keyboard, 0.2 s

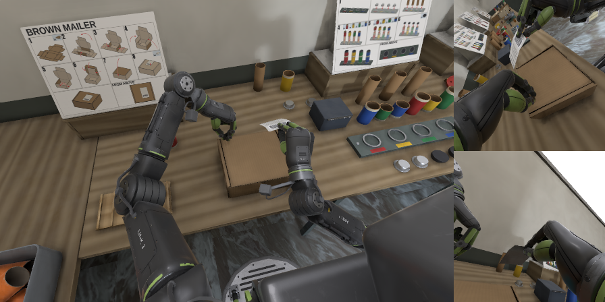R 144 471 422, -18 35 92, 13 -92 38, 0, tips 14 42 125, 16 52 126, 6 45 63, -10 43 55, -22 42 50. L -21 542 451, 4 99 -11, -98 2 -19, 0, tips 16 -44 123, 23 -53 125, 6 -49 125, -10 -41 60, -22 -40 55. Base. Camera 686, -2 81 59, 100 3 0

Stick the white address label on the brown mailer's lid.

R> a29 f14 s12 i1 thumb 2 5 -2 index 1 -4 -2 L> d4 f2 w4 k1
